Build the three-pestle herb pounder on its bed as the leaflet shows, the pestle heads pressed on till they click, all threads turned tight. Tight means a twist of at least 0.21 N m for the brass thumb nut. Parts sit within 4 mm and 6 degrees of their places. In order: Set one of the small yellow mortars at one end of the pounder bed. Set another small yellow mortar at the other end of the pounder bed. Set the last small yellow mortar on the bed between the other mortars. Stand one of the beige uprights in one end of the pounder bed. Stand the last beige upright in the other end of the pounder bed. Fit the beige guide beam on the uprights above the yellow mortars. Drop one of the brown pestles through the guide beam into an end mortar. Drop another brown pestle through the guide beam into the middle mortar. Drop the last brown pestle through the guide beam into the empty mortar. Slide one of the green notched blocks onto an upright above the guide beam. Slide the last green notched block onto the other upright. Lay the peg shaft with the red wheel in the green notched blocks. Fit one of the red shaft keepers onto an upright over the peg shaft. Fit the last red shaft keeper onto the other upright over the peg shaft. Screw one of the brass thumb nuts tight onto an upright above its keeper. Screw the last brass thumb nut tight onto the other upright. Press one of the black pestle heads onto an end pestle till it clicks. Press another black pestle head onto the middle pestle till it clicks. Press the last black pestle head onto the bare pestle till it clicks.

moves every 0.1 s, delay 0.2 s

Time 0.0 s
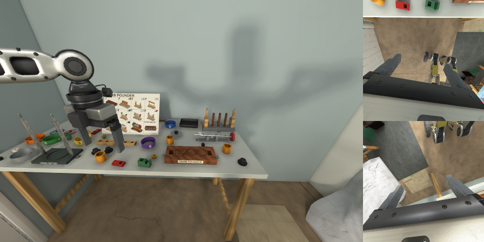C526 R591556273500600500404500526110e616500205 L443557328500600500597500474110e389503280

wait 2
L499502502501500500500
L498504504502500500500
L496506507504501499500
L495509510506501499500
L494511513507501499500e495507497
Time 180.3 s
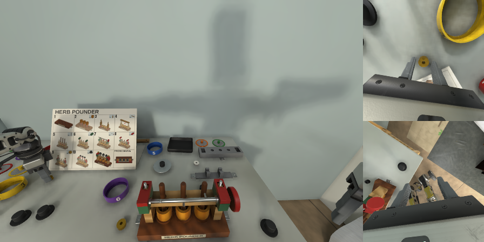C526 R585572281500600500572500431069e626519222 L352616349500600499427500569039e382546285

L500502500
L500502500
hold
hold
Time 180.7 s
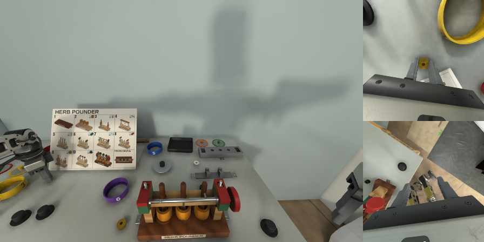C526 R585572281500600500572500431069e626519222 L352618349500600500427500569025e382546285

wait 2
R509504497 L501491500500499500500
R521508494e505522484 L504480501500498500500
R532514491 L516470501501496500500
R536518491 L529467502500494500500
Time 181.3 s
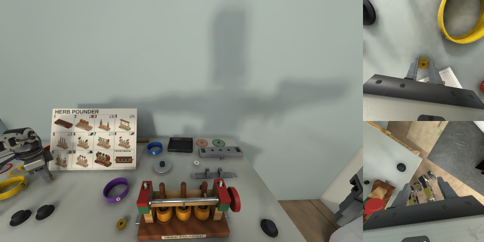C526 R588573280500600500572500431069e627520220 L353616349500600499427500568025e382546285

R532520492 L538469501500491500500
R525519493 L544473500500490500500
R515515495 L548477498500490499500
R506511498500500500500 L550478498500489499500
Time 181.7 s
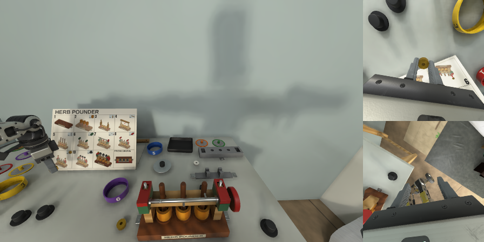C526 R602581277500600500572500431069e628532211 L366602349499600500420499560025e379541279

R502506500 L550481497499488499500
L551482496499487500500
L552483495500487500500
L551484494500486499500
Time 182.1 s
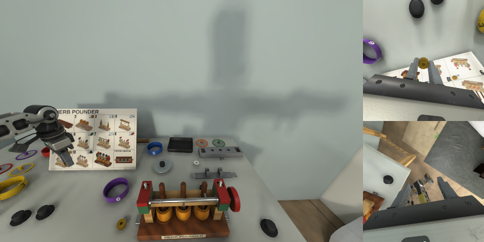C526 R605585276500600500572500431069e627535208 L387593348500600500411500546025e377539276

L551486493500486499500
Re500501500 L552487493499486500500e506499514
L552486492499485500500
L551486491500485499500
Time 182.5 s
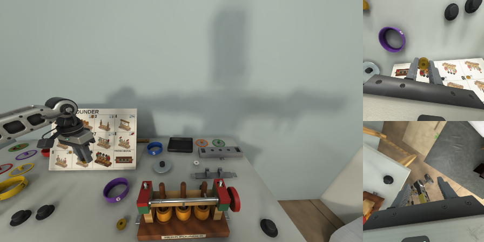C526 R605585276500600500572500431069e628535208 L409587345500600500404500527025e379540279

L551488490500485499500
L551489490500485500500
L552489489500485500500
L551489488500485500500
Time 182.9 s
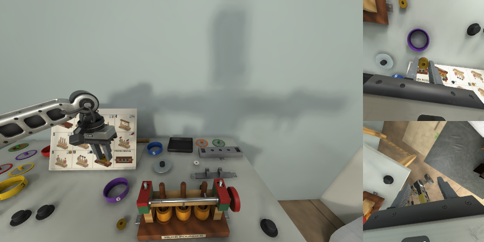C526 R605585276500600500572500431069e628536208 L432581341500600500400500505025e383539288

L551489488499485500500e523497529
L551490488499485499500
L551491487500485499500
L551491486500485500500
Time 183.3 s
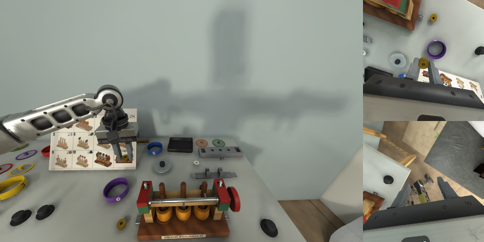C526 R605585276500600500572500431069e628536208 L454576336500600500401500483025e392540300

Re500501500 L551491485500485500500e535486526
L551492485500485500500e536483523
L550492485500486500500e538480520
L550493484500487499500e541480517
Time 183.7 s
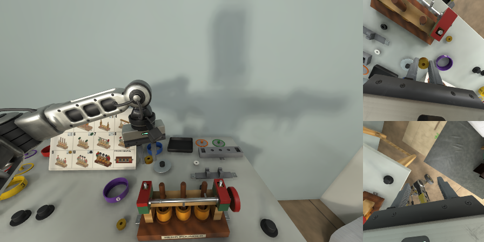C526 R605585276500600500572500431069e627536208 L476572330500600500407500462025e406536312

L550493483500487499500
L551493483500487500500
L550495482500488500500
L550496482500489499500
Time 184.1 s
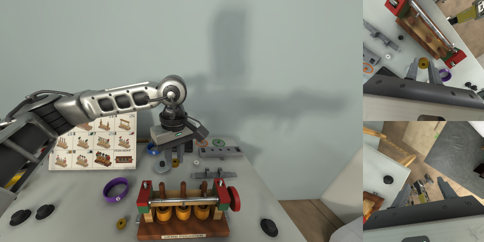C526 R605584276500600500572500431069e628536208 L498569322500600500417500445025e425528320

L547496482500490499500
L544497483500492500500
L537500485500494500500
L529502487500495499500
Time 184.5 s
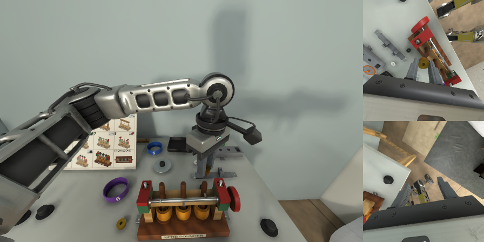C526 R605584276500600500572500431069e628536208 L519567315500600500427500432025e446525322

L518503492500496499500
L510504496
L505503498
hold
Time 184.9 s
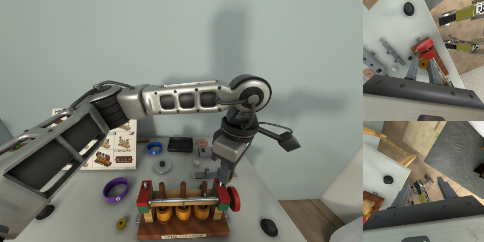C526 R605584276500600500572500431069e627536208 L530568310500600500431500427025e459523321

hold
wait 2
L495502505
L492504509
L492506508
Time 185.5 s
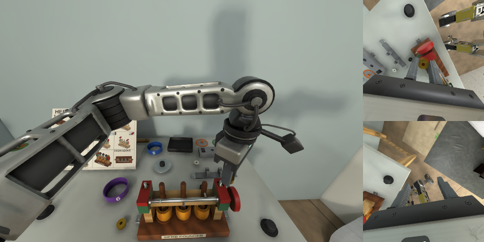C526 R605584276500600500572500431069e628536208 L531569309500600500431500427025e460524321

L495508504
L498509502
L500508501
L500508500
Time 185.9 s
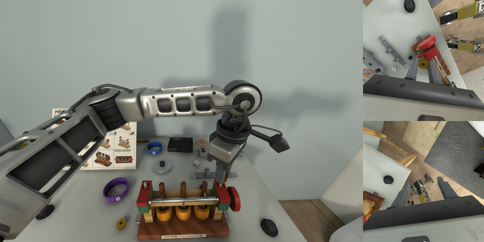C526 R605584276500600500572500431069e628536208 L528571312500600500431500427025e457525322

L500508500
L500505500
hold
hold
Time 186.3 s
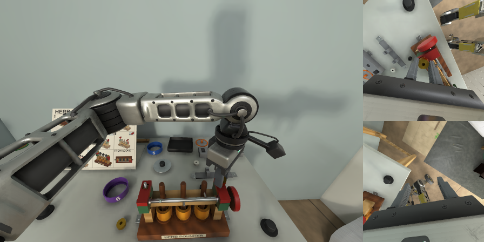C526 R605584276500600500572500431069e627536208 L528575313500600500431500427025e457527322

L500502501500521500500
L500502501500543500500
L500502500500552500500
L500502500500553500500
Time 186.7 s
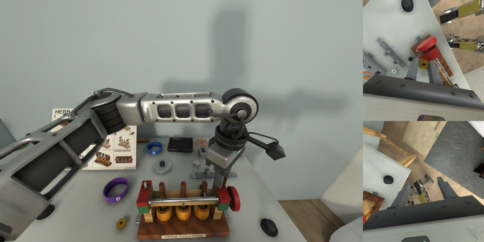C526 R605584276500600500572500431069e628536208 L528575313500600500423500436025e457527322

L500502501500554500500
L500502501500554500500
L500502501500553500500
L500502500501553500500
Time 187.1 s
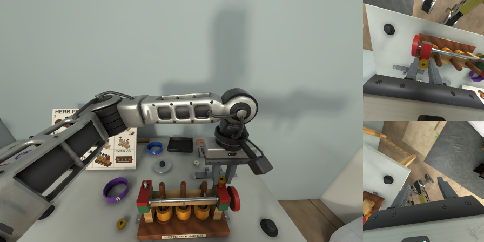C526 R605584276500600500572500431069e628536208 L528575313500600500400500508025e457529323

L500502500501553500500
L501502501500554500500
L501502501500554500500
L501502500500553500500
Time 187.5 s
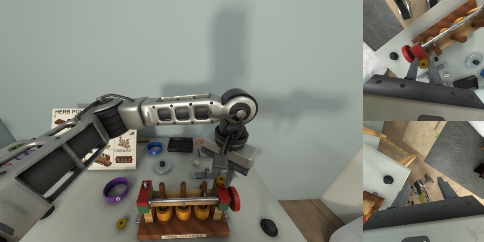C526 R605584276500600500572500431069e628536208 L527575313500600500434500576025e457531323

L500502500500553500500
L500502500500554500500
L500502500500554500500
L501502500500553500500
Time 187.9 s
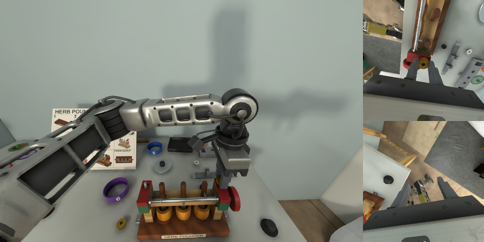C526 R605584276500600500572500431069e628536208 L528575313500600500507500600025e457532323

L501502500500553500500
L500502500500554500500
L500502500500554500500
L500501500500554500500
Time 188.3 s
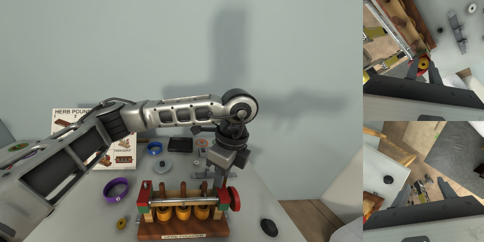C526 R605584276500600500572500431069e628536208 L528575313500600500575500566025e458533323

L501501500500553500500e497492500
L500501500500553500500e497489500
L500501500500553500500
L500501500500553500500
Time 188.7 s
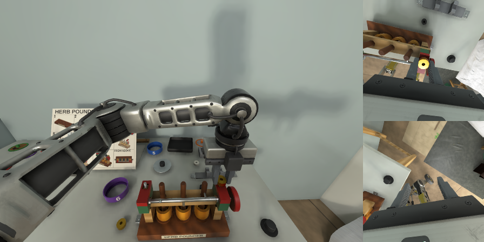C526 R605585276500600500572500431069e628536208 L528575313500600500600500493025e458533323

L500501500500553500500
L500501500500553500500
L500501500500553500500
L500501500500549500500
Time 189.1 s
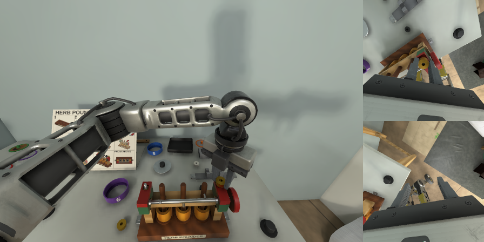C526 R605586276500600500572500431069e627536208 L528576313500600500565500424025e457533323

L500501500500531500500
L500501500500512500500
hold
hold
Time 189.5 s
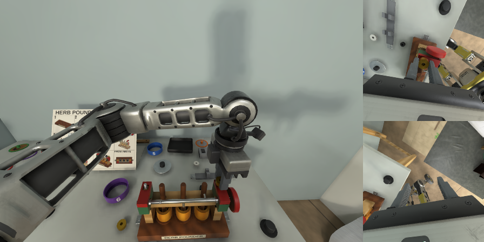C526 R605586276500600500572500431069e628536208 L528576313500600500506500400025e457534323

L500502500500492500510
L500502500500481500509
L500502500500466500500
L500500500500453500500
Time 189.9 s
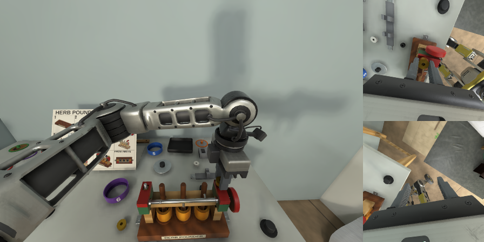C526 R605586276500600500572500431069e628536208 L528576313500600500507500400030e457534323

L500499500500447500500
L500499500500446500500
L500500500500445500500
L500500500500445500500
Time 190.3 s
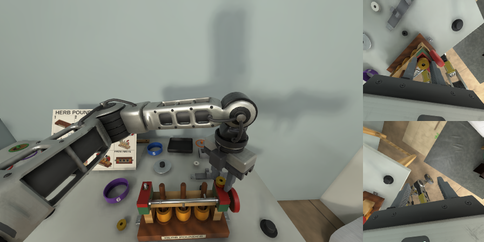C526 R605585276500600500572500431069e628536208 L528577313500600500564500424034e457534323

L500500501500446500500
L500500501500446500500
L500500500501446500500e500492499
L500500500501446500500
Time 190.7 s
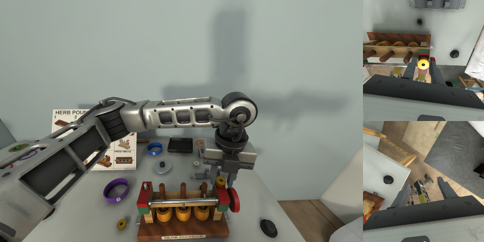C526 R605585276500600500572500431069e628536208 L528577313500600500600500494034e457533323

L500500499500446499500
L500500500500445499500
L500500500500445500500
L501500500500446500500
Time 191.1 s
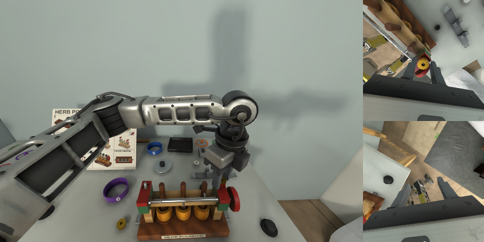C526 R605585276500600500572500431069e627536208 L528576313500600500574500568034e457529323

L500500500500446500500
L500500500500446500500
L500500500500446500500
L500500500500446500500
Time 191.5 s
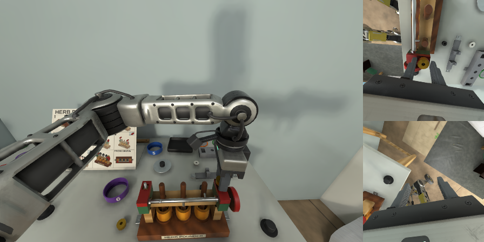C526 R605585276500600500572500431069e627536208 L528576313500600500502500600034e457528322

L500500500500445500500
L500500500500445500500
L500500500500446500500
L500500500501446500500
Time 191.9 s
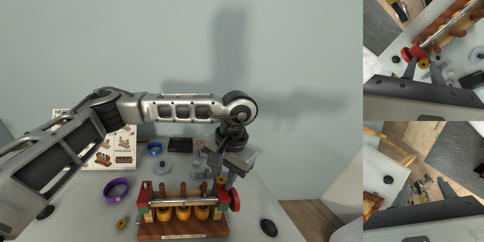C526 R605585276500600500572500431069e628536208 L528576313500600500429500570034e457526322

L500500500501446500500
L500500500500446500500
L500500500500446500500
L500500500500445500500
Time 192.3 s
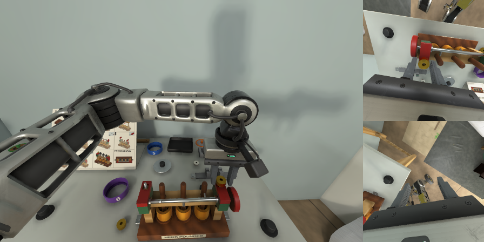C526 R605585276500600500572500431069e628536208 L528576313500600501400500497034e456524322

L500500500500445500500
L500500500500451500466e498491498
L500500500500476500500
L500500500500505500500
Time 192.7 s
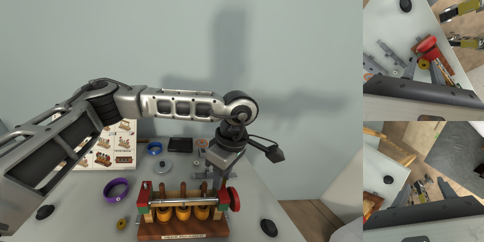C526 R605585276500600500572500431069e627536208 L528576313500600500433500426034e456521321

L500500500500531500500
L500500500500547500500
L500500500500554500500
L500500500500554500500
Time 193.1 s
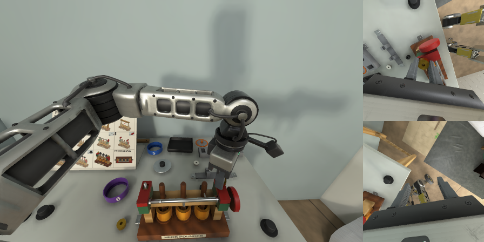C526 R605585276500600500572500431069e627536208 L528576313500600500434500425025e456520321

L500499500500554500500
L500499500500555500500
L500499500500555500500
L500499500500554500500
